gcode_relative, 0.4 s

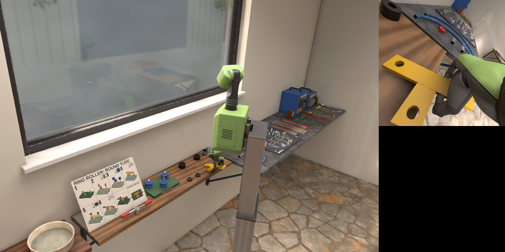R 157 -471 33, -9 -3 -100, -41 -91 6, 21, tips 17 22 107, 17 70 108, 7 46 63, -10 43 56. Base. Camera -135 1522 1243, 24 -89 -40, -96 -28 5

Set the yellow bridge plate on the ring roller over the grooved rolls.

G91 G1 X-0.1 Y-0.3 Z30.0 A-2.3 B0.0 C0.8 S6.2
